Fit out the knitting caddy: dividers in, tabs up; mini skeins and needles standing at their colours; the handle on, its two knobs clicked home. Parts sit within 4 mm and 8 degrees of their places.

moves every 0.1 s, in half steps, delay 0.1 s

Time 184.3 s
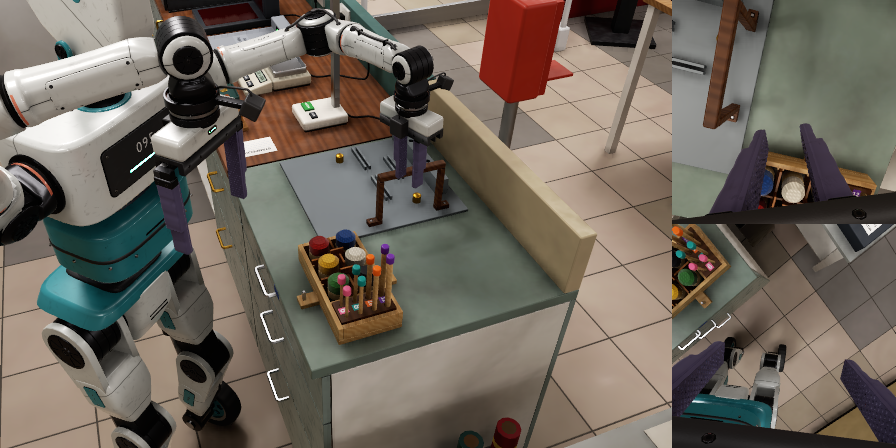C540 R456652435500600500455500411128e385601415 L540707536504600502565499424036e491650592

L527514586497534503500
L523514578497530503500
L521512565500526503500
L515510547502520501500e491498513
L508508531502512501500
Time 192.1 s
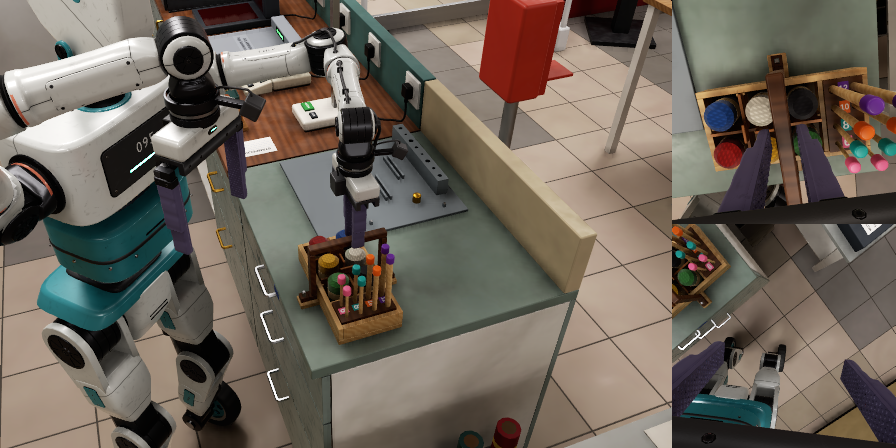C540 R456652435500600500455500411128e385601415 L510718500500600501534500406028e496652573

L515456529500500500507
L527476549
L538496567
L546512581
L548526588
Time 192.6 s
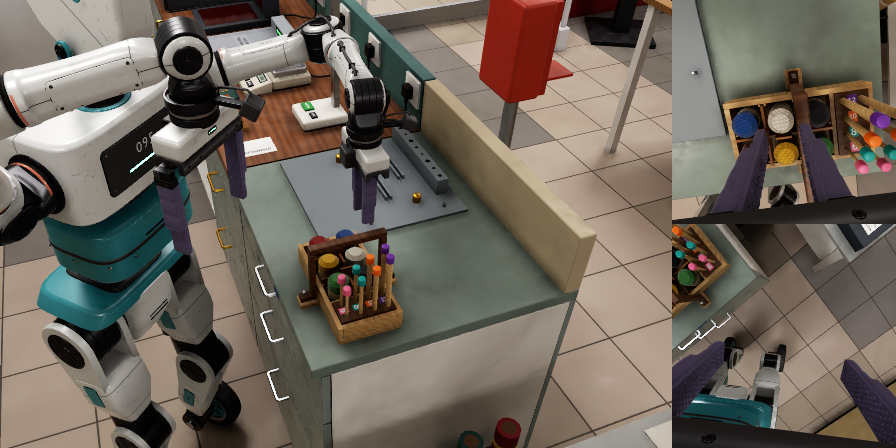C540 R456652435500600500455500411128e385601415 L516710510501600500534500406035e494649582

L548536588e482520561
L546542584e481516553
L548544583e482516545
L548546583
L548546583500500500500
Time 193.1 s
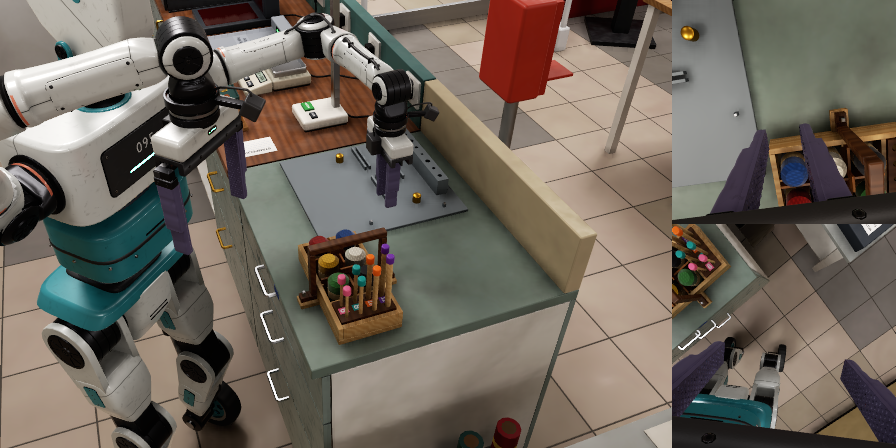C540 R456652435500600500455500411128e385602415 L529719534500600500534500406035e490654598

L545546583
L545546583
L546546584
L546546581
L544542577e495512509
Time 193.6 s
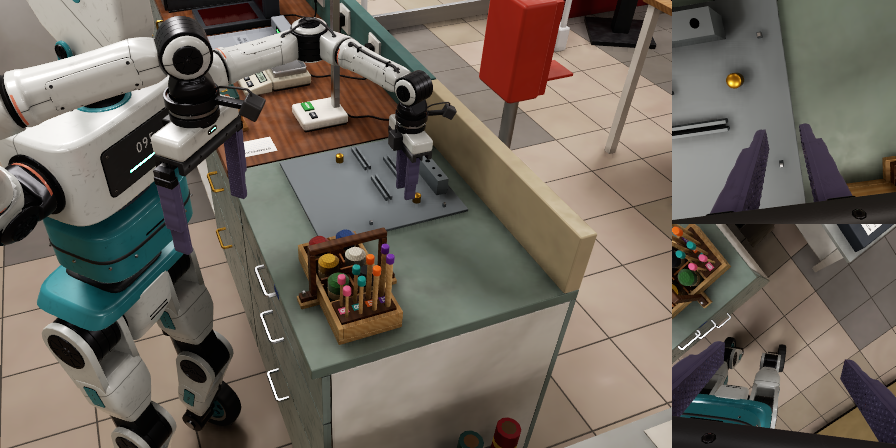C540 R456652435500600500455500411128e385601415 L542732557499600500534500406035e486661607

L538538569e497506503
L530532554
L520524535
L511514518
L505506507
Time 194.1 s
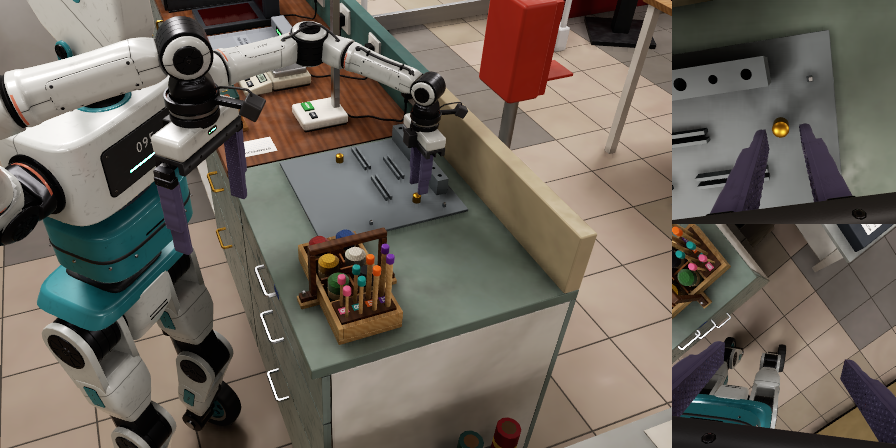C540 R456652435500600500455500411128e385601415 L551742574499600500534500406035e485664608

hold
hold
L500524500
L500546500
L498542499
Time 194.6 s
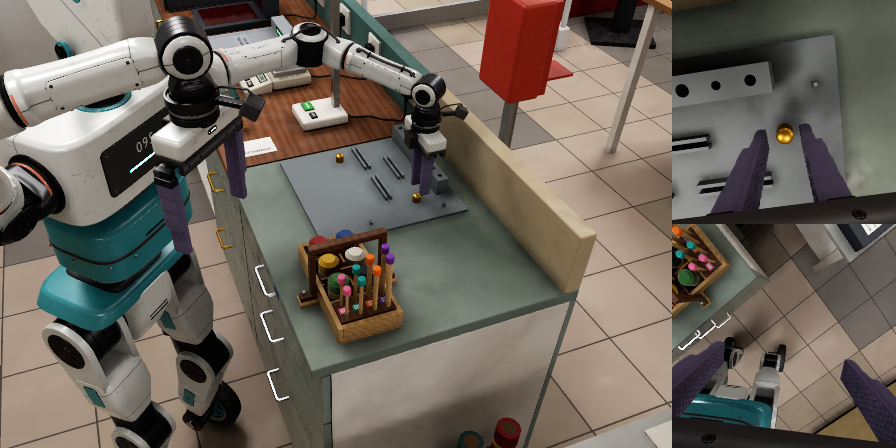C540 R456652435500600500455500411128e385601415 L552745575500600500534500406035e485665607

L498524499
L500510500
hold
hold
L500500500500498500465
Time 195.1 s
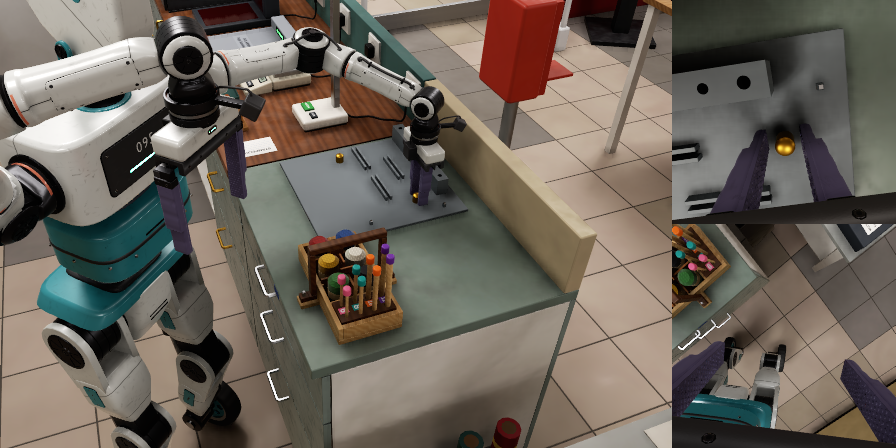C540 R456652435500600500455500411128e385601415 L552751575500600500534500406035e486667606

hold
hold
hold
hold
hold
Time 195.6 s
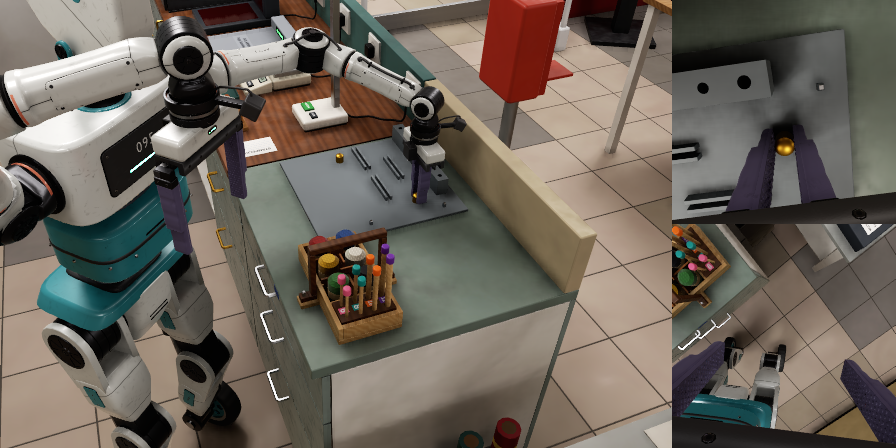C540 R456652435500600500455500411128e385601415 L552751575500600500535500406020e486667607

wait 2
L498486499
L497470495
L491460477
L482462456
L473472433
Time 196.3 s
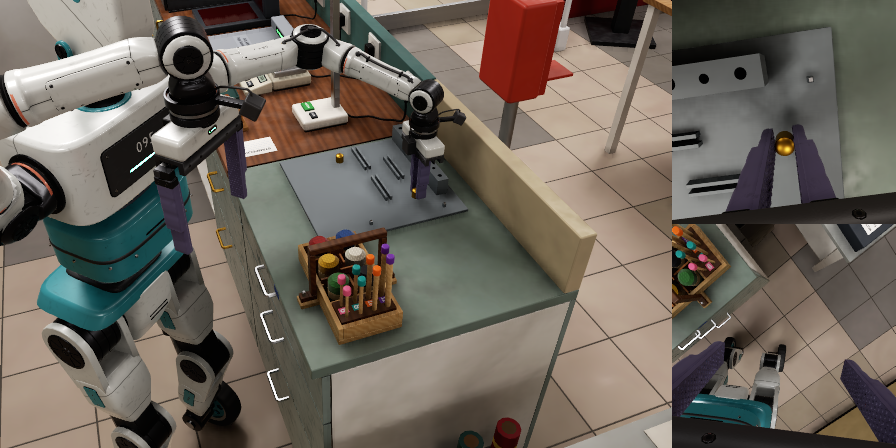C540 R456652435500600500455500411128e385601415 L550745572500600500535500406020e485665607

Re500500500 L466484413e511488481
L462490402e515486473
L461490401
L459490400
L461490401
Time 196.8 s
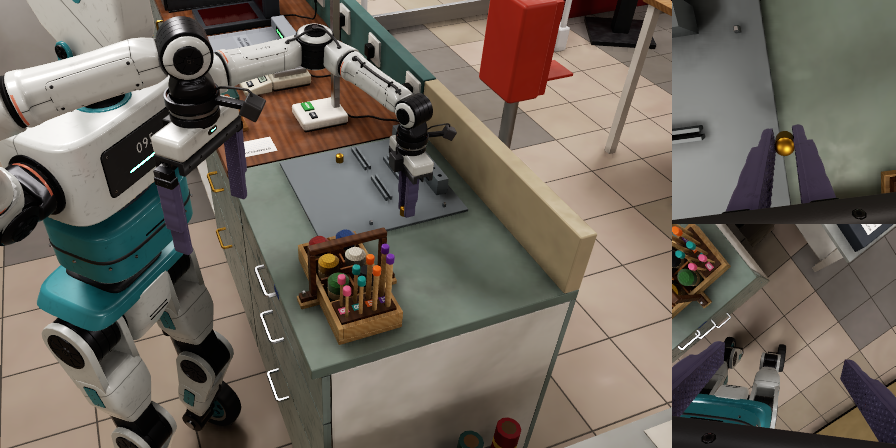C540 R456652435500600500455500411128e385602415 L540741547500600501535501406020e488662602

L460490402
L461490407e520488449
L468490417
L476494432
L490504444
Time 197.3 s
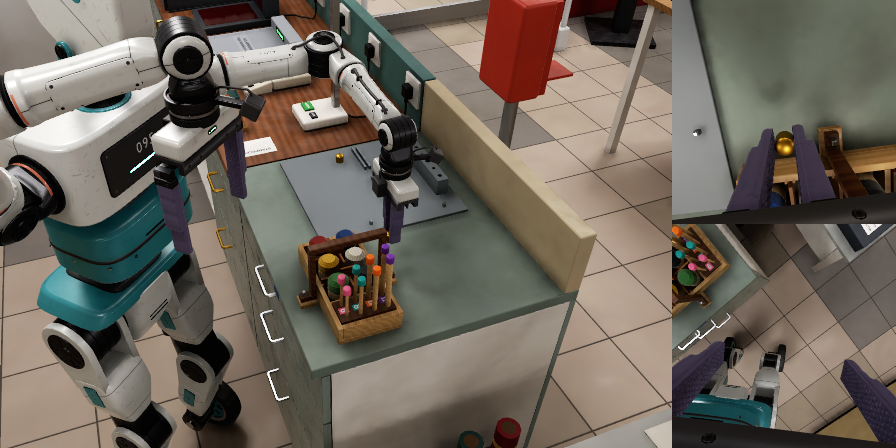C540 R456652435500600500455500411128e385602415 L530738522500600501535501406020e494661588

L503510453
L505512457
L505512460
L503508469
L500506479
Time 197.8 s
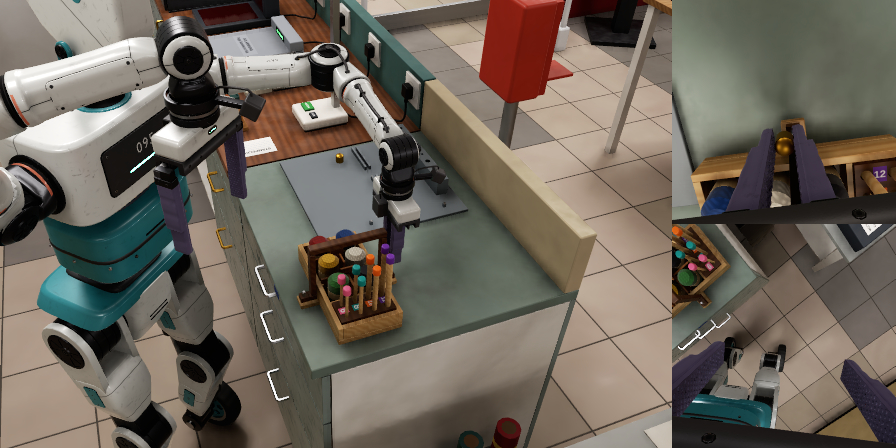C540 R456652435500600500455500411128e385602415 L530741509500600501535501406020e497662576

L499504489
hold
hold
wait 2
L502506501499502502500
L502514501497502503500
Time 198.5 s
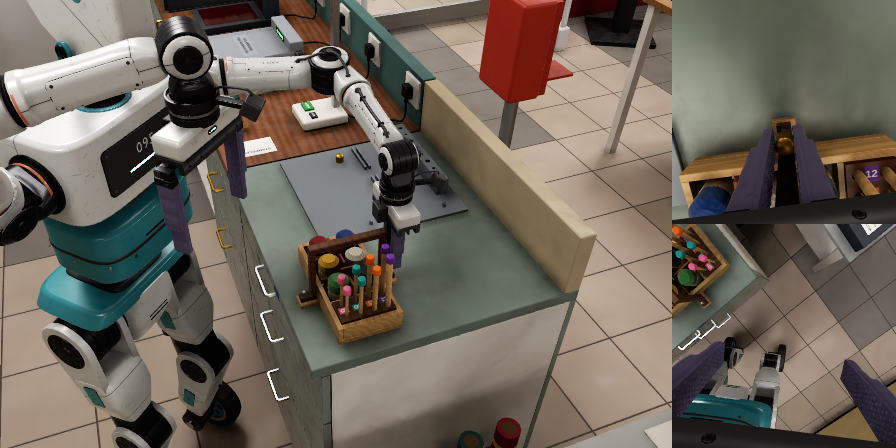C540 R456652435500600500455500411128e385602415 L530742507500600500535500406020e497663574

L502516501
L500514500
L500514500
L500516500
L500516500
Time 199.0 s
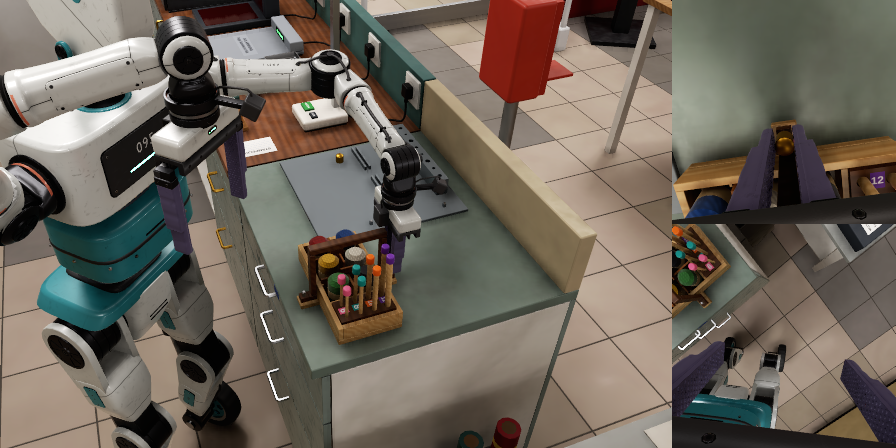C540 R456652435500600500455500411128e385602415 L530745507499600499534500406020e497665574

L500516500
L500518500
L500524500
L500526500
hold
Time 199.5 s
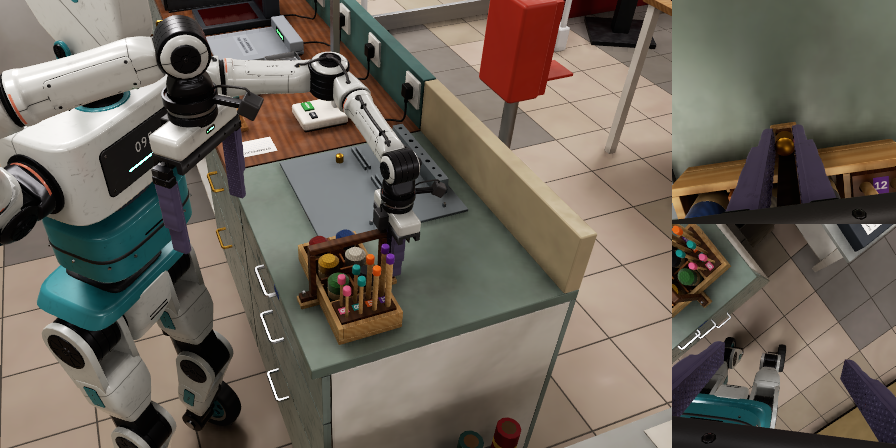C540 R455652435500600500455500411128e385601415 L530747507499600499534499406020e497667573

L502514501e500498500
L502506501e500492500
hold
hold
L502504501
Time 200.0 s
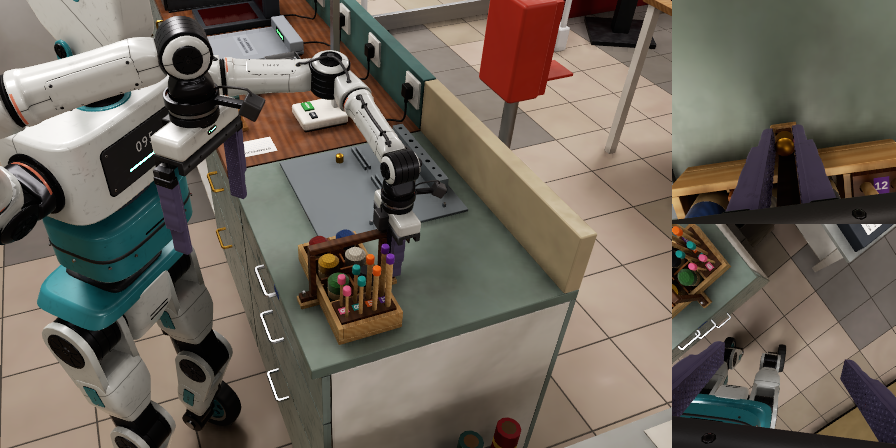C540 R456652435500600500455500411128e385601415 L530747507499600499534500406020e497665573

hold
L502504501500500500509
L502502501
L502500501
L502498501501500498509
L502498501501500498509
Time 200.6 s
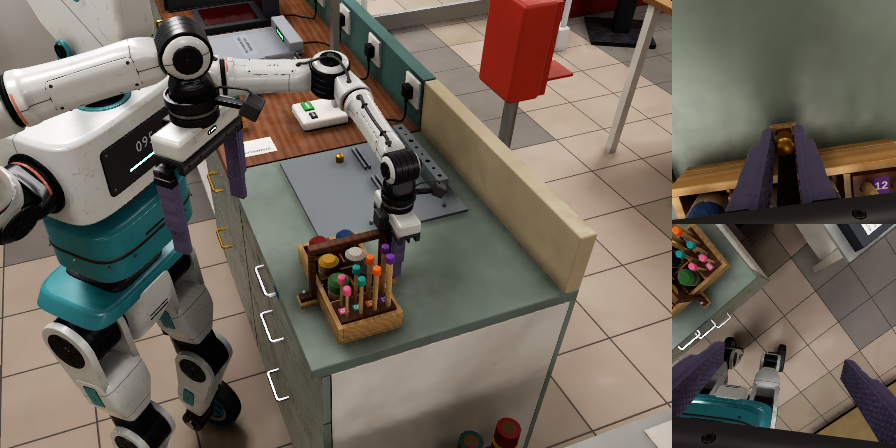C540 R456652435500600500455500411128e385601415 L530747507498600499534500406020e497665573

L500498500500500500509
L500496500
L500492500
L502490501500500500509
L500490500500500500509
L500492500
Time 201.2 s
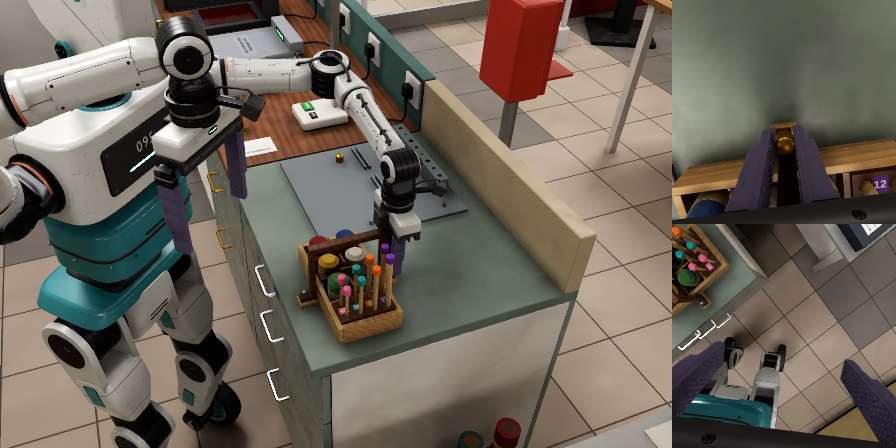C540 R456652435500600500455500411128e385601415 L531746507499600499534500406021e497665573

L500494500
hold
hold
hold
L500498500500500500510
L500500500500500500507
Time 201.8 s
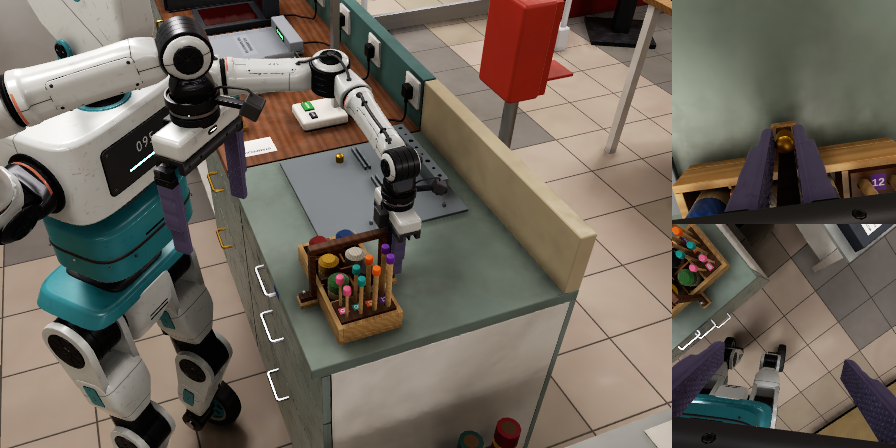C540 R456652435500600500455500411128e385601415 L531746507499600499534500406021e497665574

hold
hold
hold
hold
L500492500
L500480500
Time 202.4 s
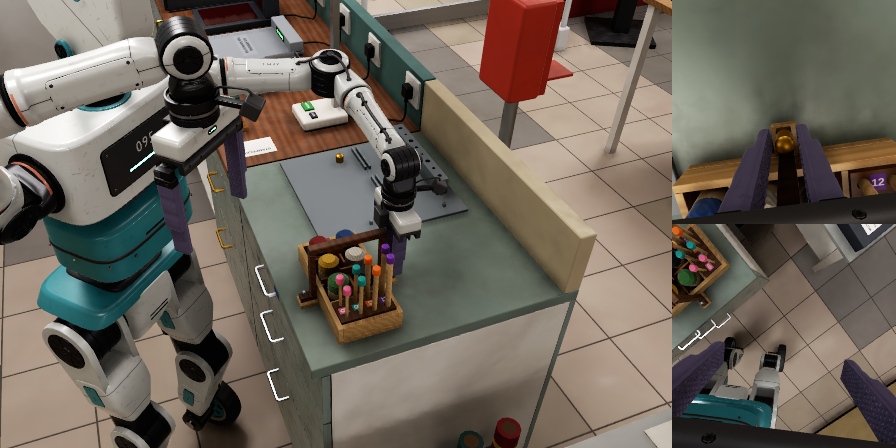C540 R456652435500600500455500411128e385601415 L531746507499600499534500406028e497665574

L500466506500496500500
L503454518502492501500
L504456535500486500507
L500476558500478500500
L496494578500470500500
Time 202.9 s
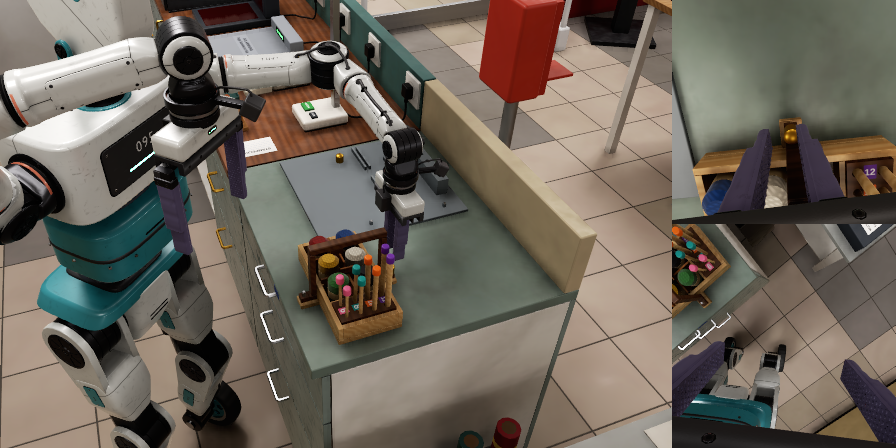C540 R456652435500600500455500411128e385601415 L531736511499600499540500408028e497661578

L490500589500466500500e478492576
L485504592502464501500
L479504592502464501500
L476504593502464501500
L475506591500464500500
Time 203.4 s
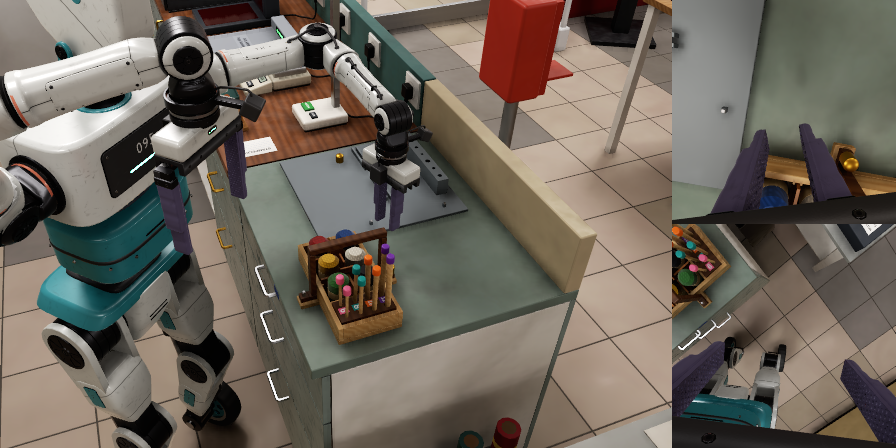C540 R456652435500600500455500411128e385602415 L528736535500600499567500426035e489660600

L473506590500464500500
L472504589502464501500
L472504589502464501500
L470504590502464501500
L470506590502464501500
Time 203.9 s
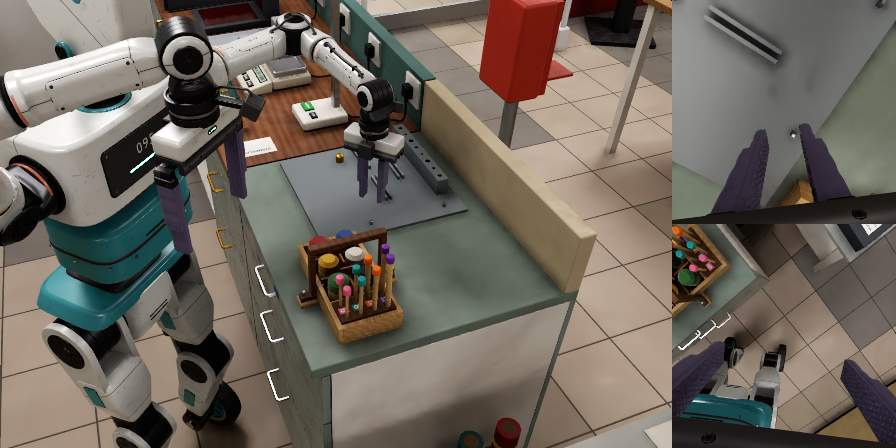C540 R456652435500600500455500411128e385602415 L521737561500600499589499454035e474663620

L470506590502464501500
L470506590502464501500
L470504590502464501500
L472504589500464500500
L472504589500464500500
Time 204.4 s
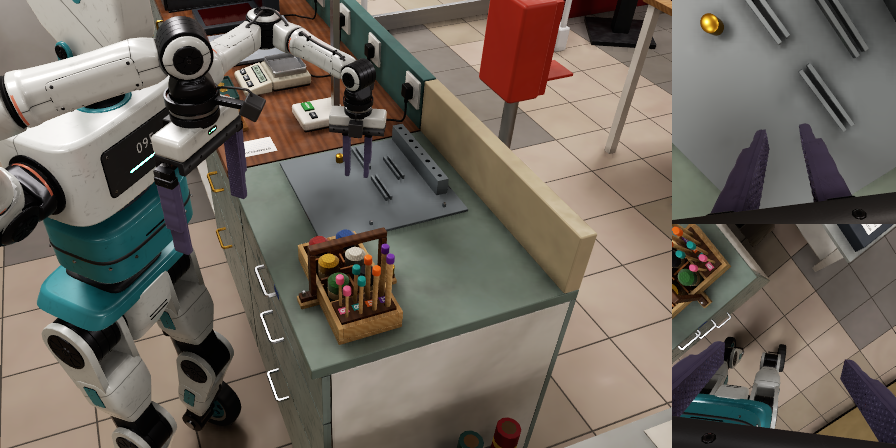C540 R456652435500600500455500411128e385602415 L512739586500600499599500487035e455665634

L470504590502464501500e431510523
L470506590502464501500e435516518
L475508584502466501500e440512515
L479510574502470501500e455504509
L485512558502476501500
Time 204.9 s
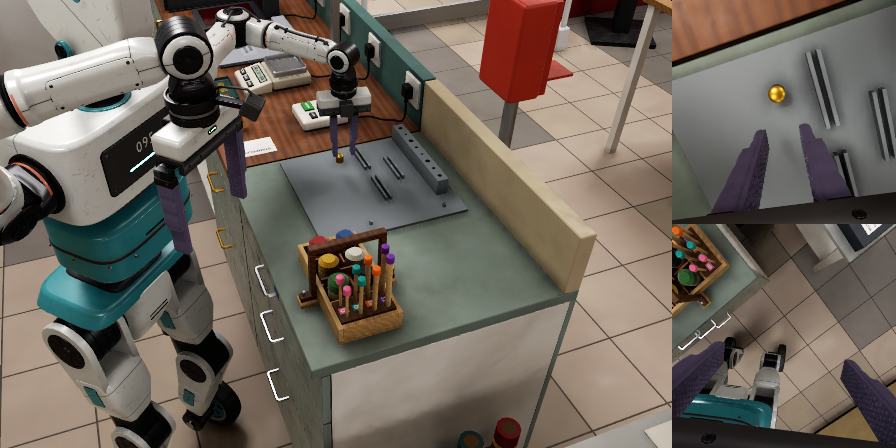C540 R456652435500600500455500411128e385601415 L504740611500600499598500522035e436668641

L490514539500484500500
L495512522501492498500
hold
L500502500
hold
